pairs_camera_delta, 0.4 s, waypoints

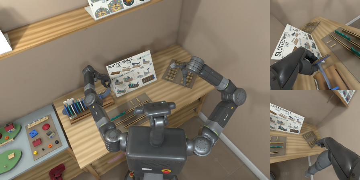R 295 -83 1120, 5 61 79, 9 -79 61, 96, tips 15 -12 123, 21 106 124, 4 106 125, -13 107 122, -28 104 102. L -231 -32 1545, 12 73 67, -89 38 -26, 0, tips 15 -38 125, 24 -55 126, 6 -51 126, -10 -40 66, -22 -39 59. Base. Camera 1360, -4 -62 -79

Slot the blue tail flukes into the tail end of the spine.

R: position x=+0 y=+0 z=+0 thumb thumb_x=+0 thumb_y=+0 thumb_z=+0 | L: position x=+0 y=-1 z=-3 thumb thumb_x=+1 thumb_y=-10 thumb_z=-4 index index_x=-2 index_y=+5 index_z=-3 middle middle_x=+0 middle_y=+5 middle_z=-3 ring ring_x=+0 ring_y=+0 ring_z=-3 little little_x=+1 little_y=-1 little_z=-2 | base forward=+0 left=+0 turn_left=+0.0
